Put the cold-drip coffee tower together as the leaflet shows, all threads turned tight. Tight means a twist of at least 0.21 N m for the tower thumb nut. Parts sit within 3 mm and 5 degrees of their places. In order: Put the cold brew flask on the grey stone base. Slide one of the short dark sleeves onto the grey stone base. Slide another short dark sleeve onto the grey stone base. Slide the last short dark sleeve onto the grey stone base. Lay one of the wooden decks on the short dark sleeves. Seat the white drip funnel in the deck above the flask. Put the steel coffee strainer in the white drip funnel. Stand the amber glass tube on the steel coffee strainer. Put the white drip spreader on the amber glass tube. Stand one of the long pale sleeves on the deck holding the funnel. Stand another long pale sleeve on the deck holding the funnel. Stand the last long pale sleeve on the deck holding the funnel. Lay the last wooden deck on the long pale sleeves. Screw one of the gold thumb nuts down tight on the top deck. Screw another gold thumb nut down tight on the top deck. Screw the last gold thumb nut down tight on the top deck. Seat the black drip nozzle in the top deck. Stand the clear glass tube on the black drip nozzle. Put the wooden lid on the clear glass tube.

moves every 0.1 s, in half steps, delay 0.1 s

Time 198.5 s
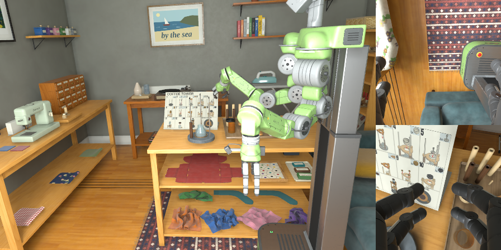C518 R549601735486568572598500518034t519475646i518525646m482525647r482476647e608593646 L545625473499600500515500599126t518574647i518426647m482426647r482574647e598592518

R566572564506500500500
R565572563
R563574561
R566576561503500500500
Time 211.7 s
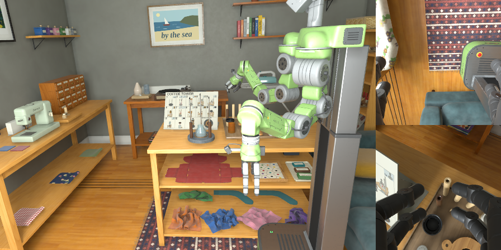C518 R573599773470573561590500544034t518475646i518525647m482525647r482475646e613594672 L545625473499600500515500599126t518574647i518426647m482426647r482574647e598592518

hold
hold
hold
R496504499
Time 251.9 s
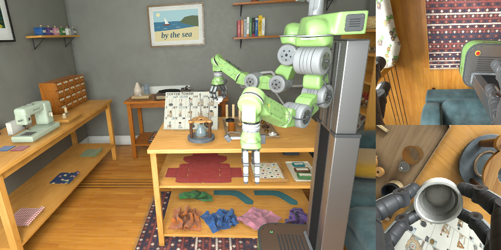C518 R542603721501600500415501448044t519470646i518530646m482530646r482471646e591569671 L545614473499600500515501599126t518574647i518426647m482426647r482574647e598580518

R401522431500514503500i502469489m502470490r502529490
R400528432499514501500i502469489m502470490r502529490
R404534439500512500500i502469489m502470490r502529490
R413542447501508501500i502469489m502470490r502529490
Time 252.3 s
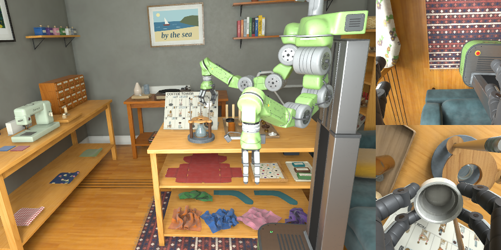C518 R522607707501600500410501456044t519470646i518530646m482530646r482471646e580572666 L544614473499600500515500599126t518574647i518426647m482426647r482574647e598580518

R431550460500504503500i502469489m502470490r502529490
R455552476i502469489m502470490r502529490
R475544489i502469489m502470490r502529490
Ri502469489m502470490r502529490
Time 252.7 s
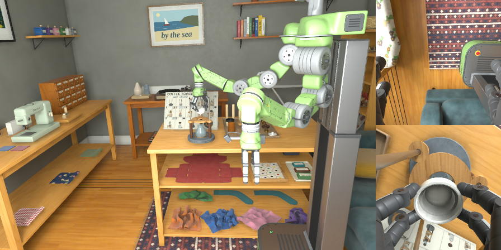C518 R511616700501600500409501459044t519470646i518530646m482530646r482471646e572576663 L544614473499600500515500599126t518574647i518426647m482426647r482574647e598580518

R496510502i502469489m503470490r502529490
Ri503469489m503470490r503529490
Ri503469489m503470490r503529490
R493506502i503469489m503470490r503529490
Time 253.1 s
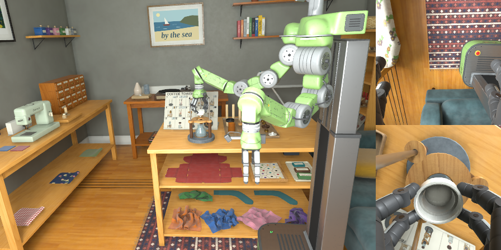C518 R511618700500600500409500459044t519470646i518530646m482530646r482471646e572578663 L545614473499600500515500599126t518574647i518426647m482426647r482574647e598580518

R493510502i503469489m503470490r503529490
R493514505t498521493i503469489m503470490r503529490
R495516506i503469489m503470490r503529490
R495516503i503469489m503470490r503529490
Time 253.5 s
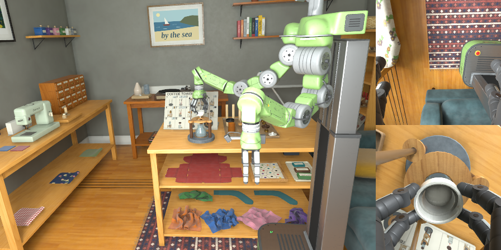C518 R510619700500600500409500459045t519470646i518530646m482530646r482471646e572578663 L544614473499600500515500599126t518574647i518426647m482426647r482574647e598580518

R494516500i503469489m503470490r503529490
R496514499i503469489m503470490r503529490
R496516499i503469489m503470490r503529490
R496516499i503469489m503470490r503529490
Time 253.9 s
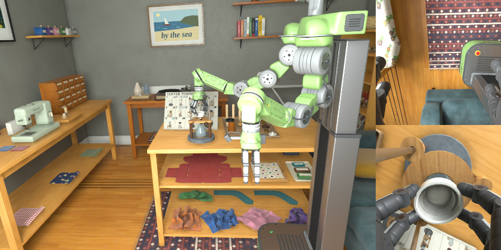C518 R510622701500600500409500459045t518470646i518530646m482530646r482471646e572578663 L545614473499600500515500599126t518574647i518426647m482426647r482574647e598580518

R494516500i503469489m503470490r503529490
R494516500i503469489m503470490r503529490
R494516500i503469489m503470490r503529490
R496516499i503469489m503470490r503529490
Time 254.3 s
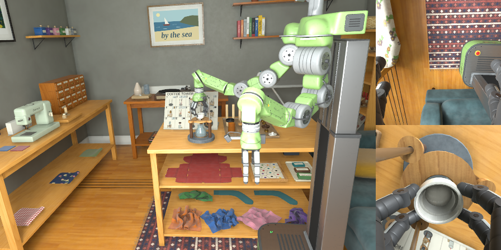C518 R510625701500600500409500459045t518470646i518530646m482530646r482471646e573579663 L544614473499600500515500599126t518574647i518426647m482426647r482574647e598580518

R497514500i503469489m503470490r503529490
R496516499i503469489m503470490r503529490
R494516500i503469489m503470490r503529490
R494516500i503469489m503470490r503529490
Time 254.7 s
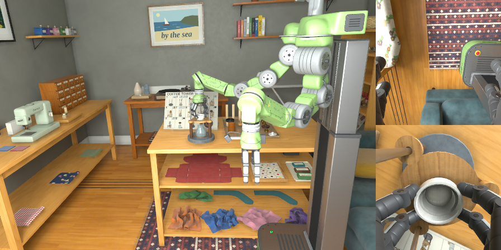C518 R510627701500600500409500459045t518470646i518530646m482530646r482471646e573580663 L545614473499600500515500599126t518574647i518426647m482426647r482574647e598580518

R497514500i503469489m503470490r503529490
R496514499i503469489m503470490r503529490
R494516500i502469489m503470490r503529490
Ri502469489m502470490r502529490
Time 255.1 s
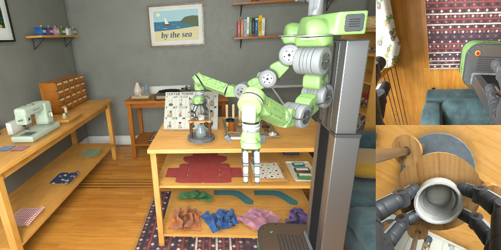C518 R510629701500600500409500459045t518470646i518530646m482530646r482471646e573581663 L545614473499600500515500599126t518574647i518426647m482426647r482574647e598580518

Ri502469489m502470490r502529490
Ri502469489m502470490r502529490
Ri502469489m502470490r502529490
R494504500500500500500t500521493i502469489m502470490r502529490
Ri502469489m502470490r502529490
Ri502469489m502470490r502529490
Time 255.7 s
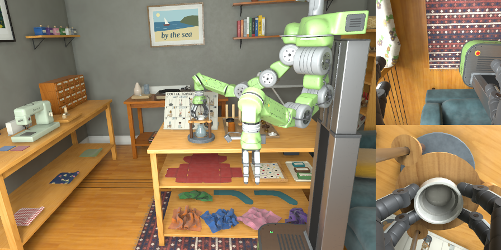C518 R510629701500600500409499459045t518470646i518530646m482530646r482471646e573581663 L545614473499600500515500599126t518574647i518426647m482426647r482574647e598580518

Ri502469489m502470490r502529490
Rt499521493i502469489m502470490r502529490
Ri502469489m502470490r502529490
Ri502469489m502470490r502529490
Ri502469489m502470490r502529490
Ri502469489m502470490r502529490
R496506499t499512497i501482495m501483496r501517496
R496510499501500499500t500501500i500498500m500498500r500502500
R497514500t500499500i500501500m500501500r500499500
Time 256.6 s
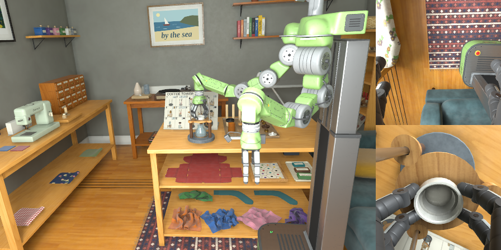C518 R510629701499600500409499459045t519470646i518531646m482530646r482471646e573581663 L545614473499600500515500599126t518574647i518426647m482426647r482574647e598580518

R497514500500500497500t500499500i500501500m500501500r500499500
Rt500499500i500502500m500502500r500499500
Rt500498500i500503500m500502500r500498500
R496502499t500494500i500507501m500508501r500492501
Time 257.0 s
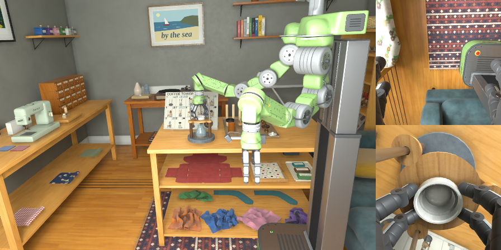C518 R510629701500600500409500459049t519467646i518532646m482532646r482468646e573581663 L545614473499600500515500599126t518574647i518426647m482426647r482574647e598580518

R496480499t500492500i500509501m500509501r500491501
R494450500t499495501i500508501m500509501
R494420500i500502500m500503500r500498500
R496408499t500501500m500499500
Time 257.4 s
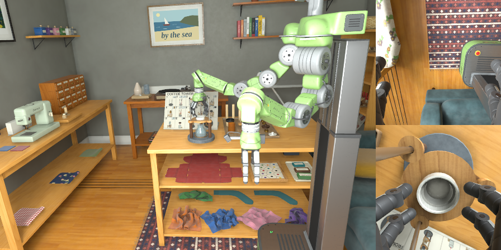C518 R510622701500600500409500459065t519460647i518540647m482541647r482460647e572579663 L544614473499600500515500599126t518574647i518426647m482426647r482574647e598580518

R496402499t500501500
R494410500
R494422500
R494446500
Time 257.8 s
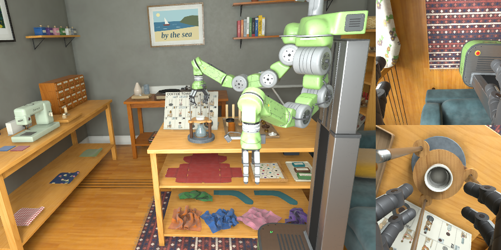C518 R510602701500600500409500459063t518461647i518540646m482539647r482461647e570570664 L545614473499600500515500599126t518574647i518426647m482426647r482574647e598580518

R494474500
R494496500
hold
hold
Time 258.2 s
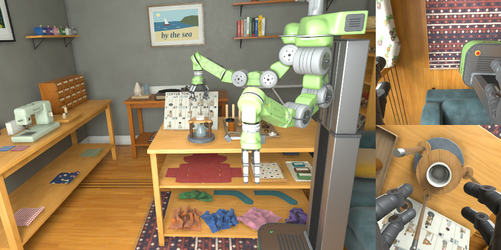C518 R510596701501600500409501459063t518461647i518540646m482539647r482461647e570562664 L545614473499600500515500599126t518574647i518426647m482426647r482574647e598580518

hold
hold
R493506502
R490508502
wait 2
R494504500
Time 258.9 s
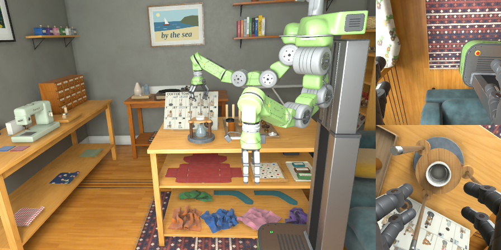C518 R510597701501600500409501459063t518461647i518540646m482539647r482461647e569562665 L545614473499600500515500599126t518574647i518426647m482426647r482574647e598580518

hold
R503504505t500505500i500495500m500495500r500505500
R522502514t500511500i500489500m500489500r500511500
R548506527499500501500t500512500i500488500m500488500r500512500
R572518540499502501500t500512500i500488500m500488500r500512500
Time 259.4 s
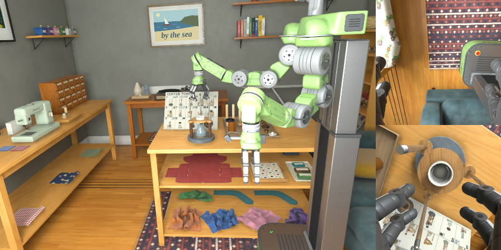C518 R512597702501600500409501459054t518466647i518536646m482535647r482464647e571563665 L544614473499600500515500599126t518574647i518426647m482426647r482574647e598580518

R588532549t500506500i500490500m500495500r500510500
R592544553501504499500t500506500i500495500m500495500r500505500
R590554553t500501500i500499500m500499500r500501500
R584562553500504497500t500506498i500493498m500491498r500507498
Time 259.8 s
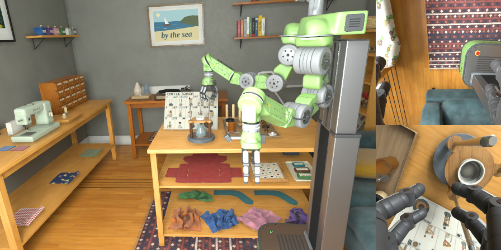C518 R529602712499600500408499460031t518477647i518523646m482525647r482477647e584568667 L545614473499600500515500599126t518574647i518426647m482426647r482574647e598580518

R574570552500504497500t500501500i500499500m500498500r500502500
R564582554500504497500t500504499i500495499m500495499r500505499
R556590555501504499500t500498501i500501501m500501501r500499501
R550594555500504500500
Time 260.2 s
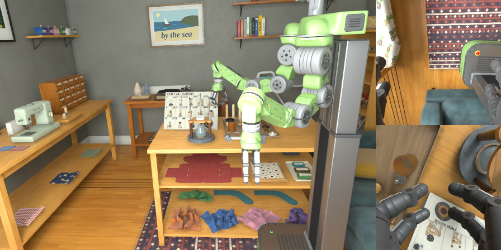C518 R546615722500600500407500463024t518480646i518520646m482520646r482480646e593579669 L545614473499600500515500599126t518574647i518426647m482426647r482574647e598580518

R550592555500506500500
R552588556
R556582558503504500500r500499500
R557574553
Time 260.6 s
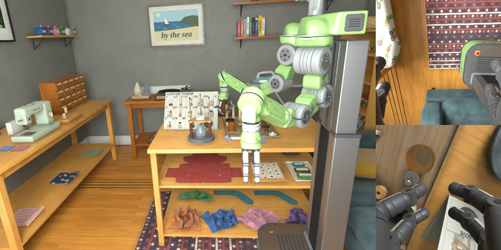C518 R557633734500600499406500466026t518479647i518521646m482521647r482480647e599587673 L545614473499600500515500599126t518574647i518426647m482426647r482574647e598580518

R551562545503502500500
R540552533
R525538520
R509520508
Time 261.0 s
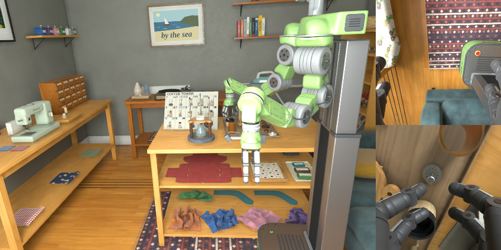C518 R568647744500600499406500467026t518479647i518521646m482521647r482479647e603590677 L545614473499600500515500599126t518574647i518426647m482426647r482574647e598580518

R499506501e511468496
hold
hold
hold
